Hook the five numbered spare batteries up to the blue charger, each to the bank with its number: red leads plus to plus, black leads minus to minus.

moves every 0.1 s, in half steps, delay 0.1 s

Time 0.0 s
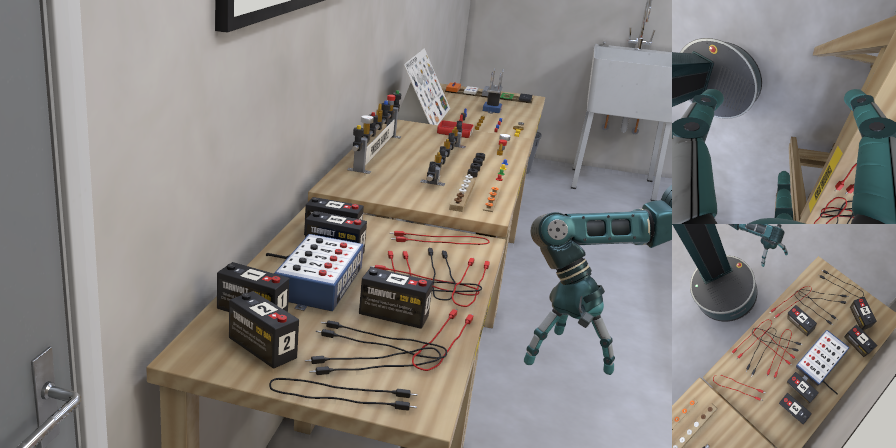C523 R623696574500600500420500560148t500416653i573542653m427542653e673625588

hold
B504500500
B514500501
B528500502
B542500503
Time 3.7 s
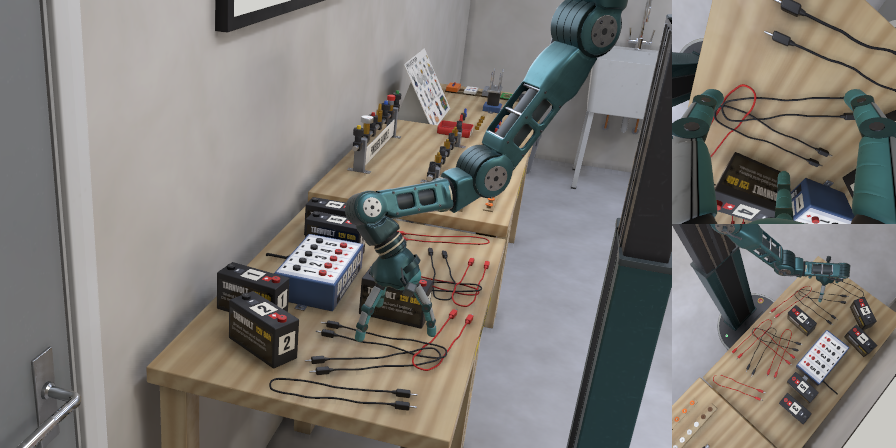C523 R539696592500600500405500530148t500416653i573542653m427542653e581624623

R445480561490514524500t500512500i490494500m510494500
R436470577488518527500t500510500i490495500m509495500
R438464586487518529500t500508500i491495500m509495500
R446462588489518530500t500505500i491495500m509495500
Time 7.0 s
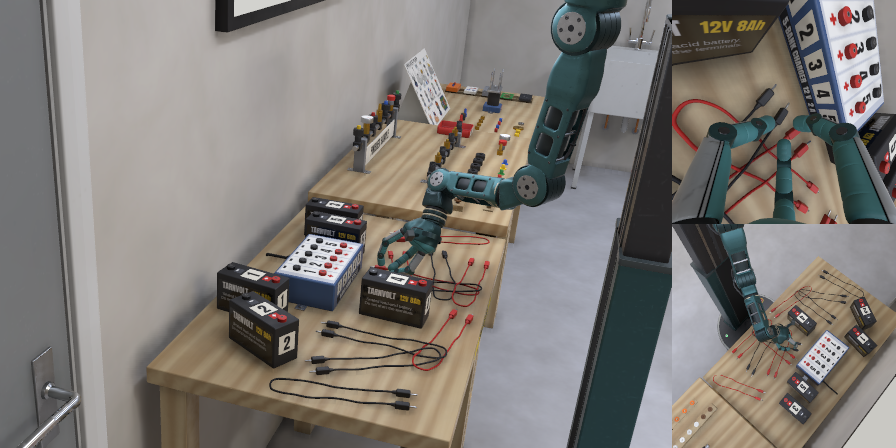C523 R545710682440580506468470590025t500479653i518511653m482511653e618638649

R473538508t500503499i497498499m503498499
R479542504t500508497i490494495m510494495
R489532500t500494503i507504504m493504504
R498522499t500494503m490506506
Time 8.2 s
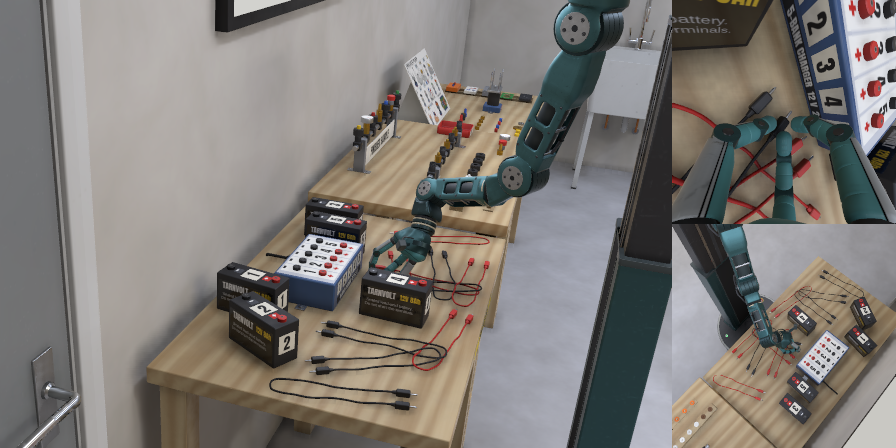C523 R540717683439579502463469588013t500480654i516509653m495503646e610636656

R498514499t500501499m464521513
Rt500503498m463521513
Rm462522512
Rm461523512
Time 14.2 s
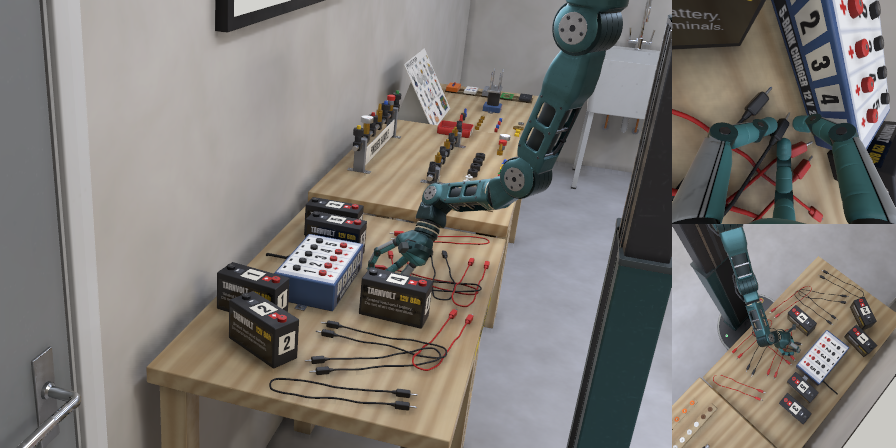C523 R540717684433574504468466589023t500481651i518510652m483510652e612637655

Rt500492503m496502502
Rt500492503
Rt500491503
Rm495503502
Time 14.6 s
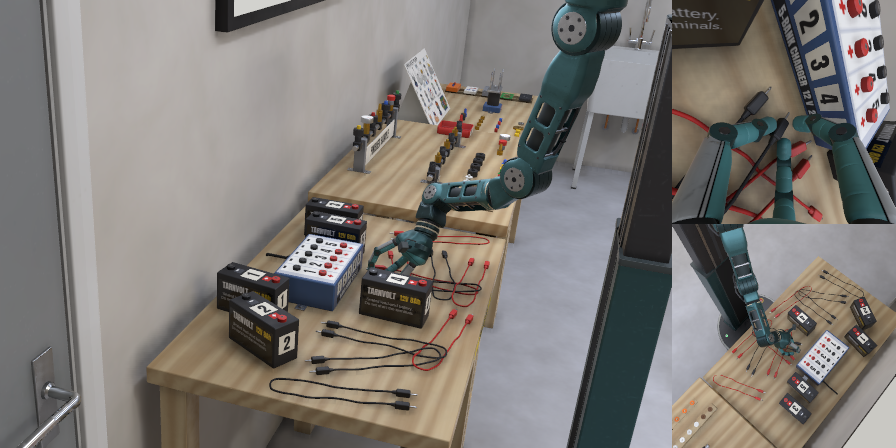C523 R540717684433574504468466589023t500481652i518510652m483510652e612637655

Rt500493503m497502501
Rt500502501i496498500m504498500
Rt500503501
Rt500504501i496498500
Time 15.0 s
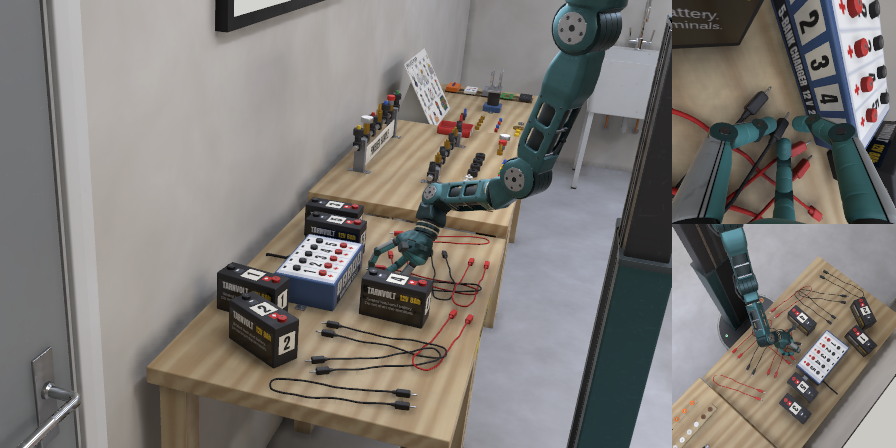C523 R540718684433574504468467589018t500483652i516509652m485509652e612637655

R500508500500500500500t500503501i496497500m504498500
Rt500498501i496498500m499500500
Ri496498500
Ri495497500
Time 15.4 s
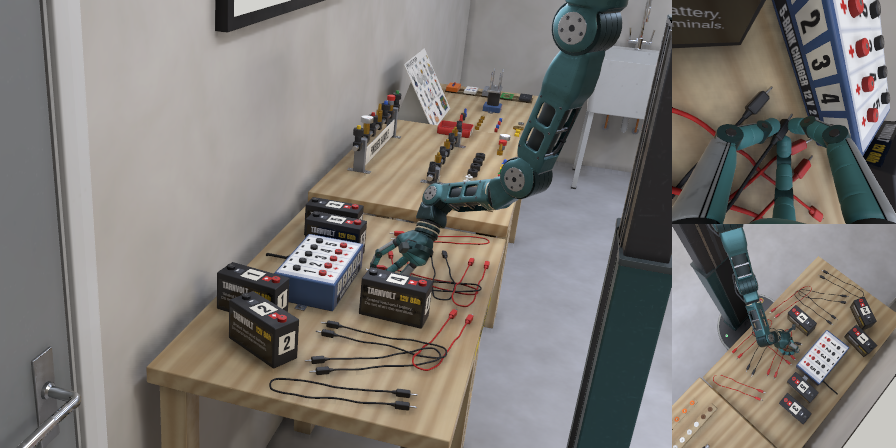C523 R540718684433574504468466589013t500485652i512507653m486508652e612637655

hold
Ri495497500
Ri497498500
Rt500503499i493496496m506497498
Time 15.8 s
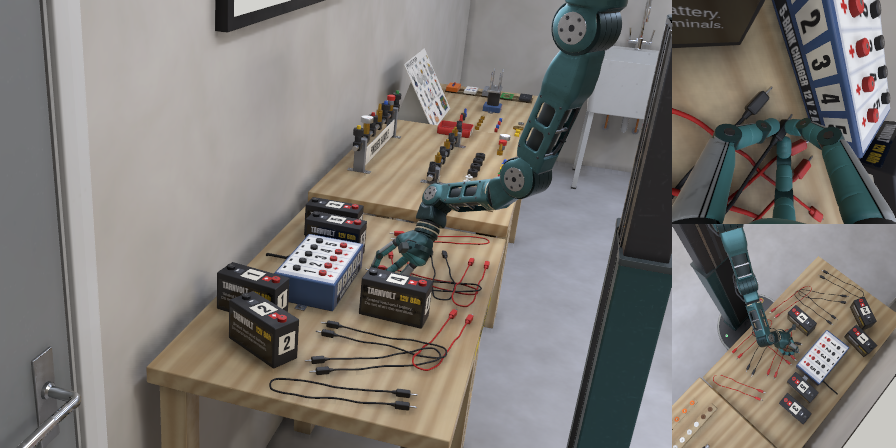C523 R540718684433574504468466589011t500485652i509505654m485508652e612637655

Rt500505498i492495495m507496497
R500502500
R501494498m507496497
R501484498t500506498i491495495m508496496
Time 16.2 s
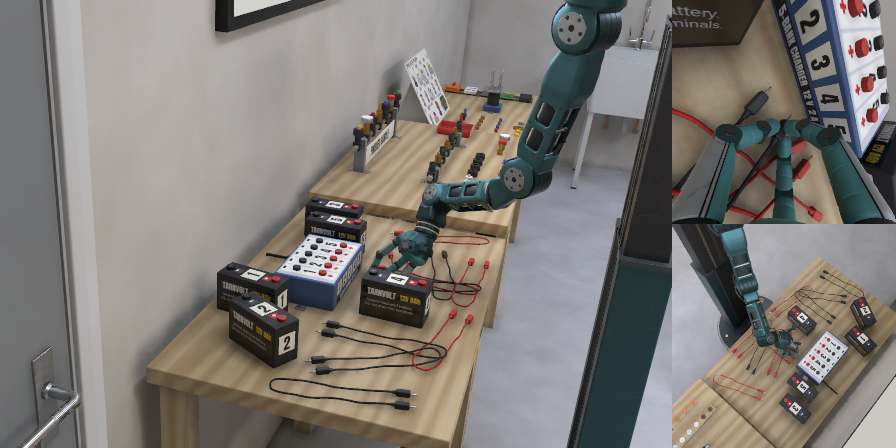C523 R540717684433574504468466589008t500485652i506504652m487508652e612637655

R502472501i492495495m509495496
R502470501t500507497i492496495m510495495
R502478501t500508496i492495494m510494494
R501488498
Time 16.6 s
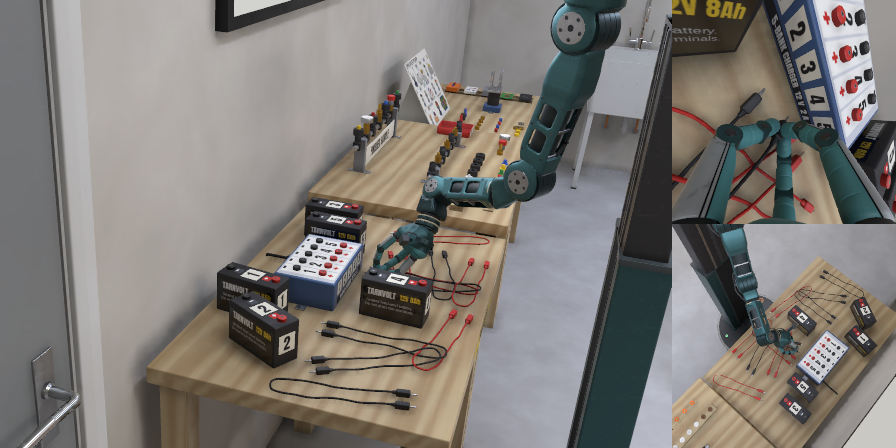C523 R540713684433574504468467589006t500485652i504502650m487507652e614637653

Ri493496495
hold
hold
hold
R506488496505490509500
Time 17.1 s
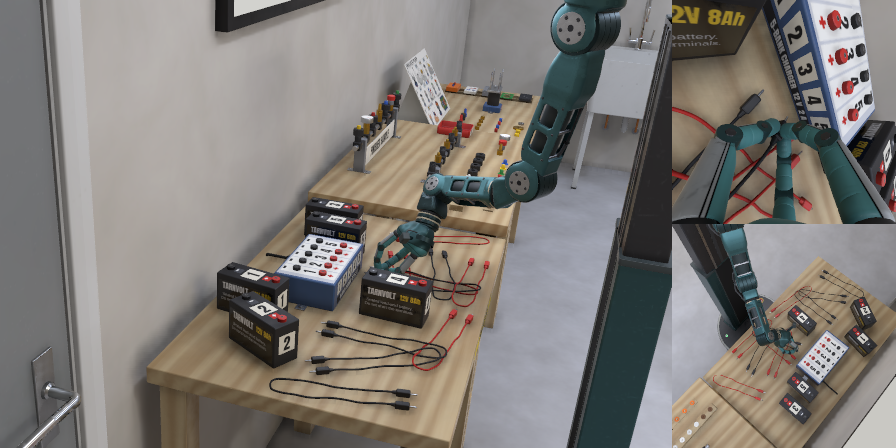C523 R540712684433574504468467589005t500486652i503502650m487507651e614637653

R512476488512476516500
R519462476522462525500
R519450462527452527500
R513442455533446525500i494497497
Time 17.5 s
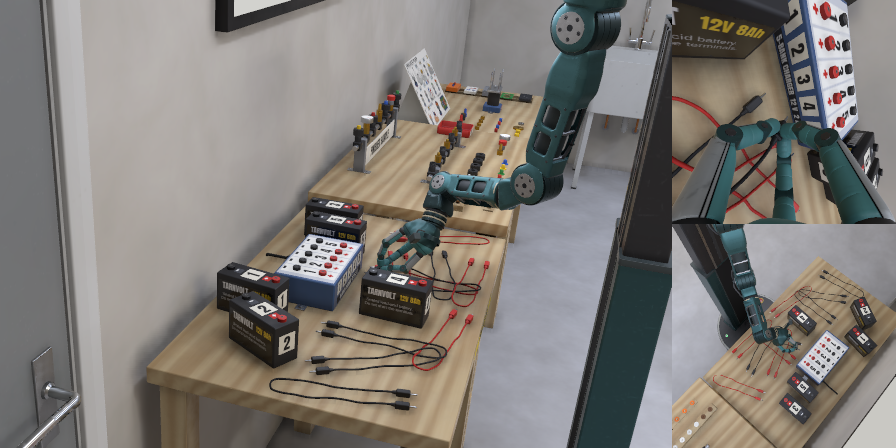C523 R542707681426567499459456580005t500486652i503502649m488507651e618638649

R503440453534444522500t500510496i493496496m512493494
R491444455537446514500t500508496i494497497m510494495
R483446458542446508500
R477452464546450500500
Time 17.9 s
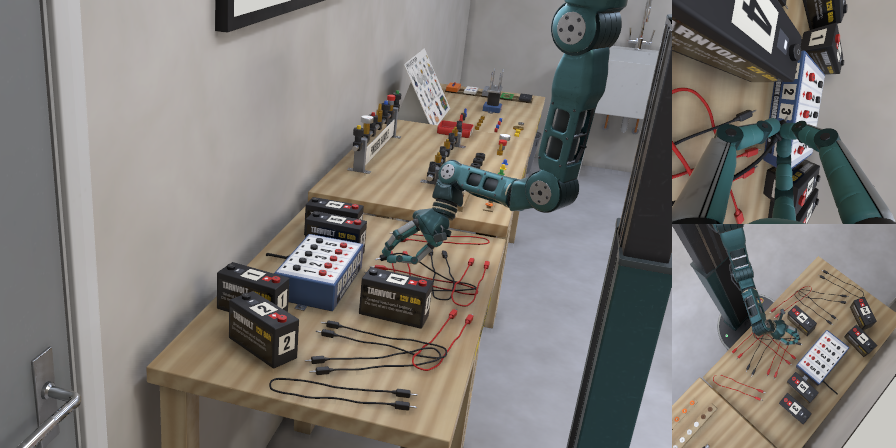C523 R542693670420557482441431542005t500486652i503502650m488507652e624639642

R475462467550452496500
R477470468552456492500
R481476470552458490500
R486484472552460490500
